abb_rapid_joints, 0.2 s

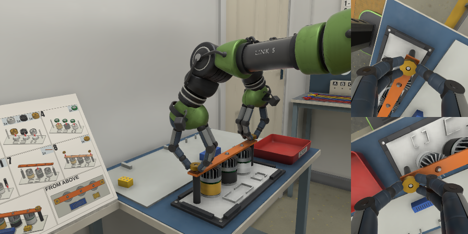R joints -33 -3 88 -23 -110 -43, 384 -74 106, 4 10 -99, 30 95 11, 18, tips 0 -18 144, 12 17 146, -12 18 146. L joints -7 -18 102 -18 -54 -148, 388 204 106, -12 -3 -99, 94 33 -12, 18, tips 0 18 144, 12 -17 146, -12 -17 146. Torso joints 844. Base. Camera 2 701 375, 64 -73 -24, -75 -66 -4
T_ROB_R: MoveAbsJ [-32.7,-2.6,88.0,-23.0,-110.3,-42.7], vmax, fine, tool0;
T_ROB_R: g_MoveTo 18.5;
T_ROB_R: Set_thumb [0.0,-18.2,144.2];
T_ROB_R: Set_index [11.5,17.3,145.8];
T_ROB_R: Set_middle [-11.5,17.5,146.1];
T_ROB_L: MoveAbsJ [-6.8,-18.2,102.1,-17.7,-54.3,-147.6], vmax, fine, tool0;
T_ROB_L: g_MoveTo 18.4;
T_ROB_L: Set_thumb [0.0,18.1,144.0];
T_ROB_L: Set_index [11.5,-17.3,146.4];
T_ROB_L: Set_middle [-11.5,-17.5,145.6];
Set_torso [843.8];
Set_base [0.0,0.0,0.0];

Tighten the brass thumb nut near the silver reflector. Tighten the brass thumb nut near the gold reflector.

T_ROB_R: MoveAbsJ [-31.4,-1.3,86.8,-17.9,-114.7,-32.1], vmax, fine, tool0;
T_ROB_R: g_MoveTo 3.5;
T_ROB_R: Set_thumb [0.0,-0.2,137.2];
T_ROB_R: Set_index [11.5,3.5,140.9];
T_ROB_R: Set_middle [-11.5,3.4,141.0];
T_ROB_L: MoveAbsJ [-4.7,-19.1,102.8,-9.2,-50.0,-163.9], vmax, fine, tool0;
T_ROB_L: g_MoveTo 3.6;
T_ROB_L: Set_thumb [0.0,0.1,136.0];
T_ROB_L: Set_index [11.5,-1.2,140.3];
T_ROB_L: Set_middle [-11.5,-4.4,140.6];
Set_base [0.1,-0.1,0.0];
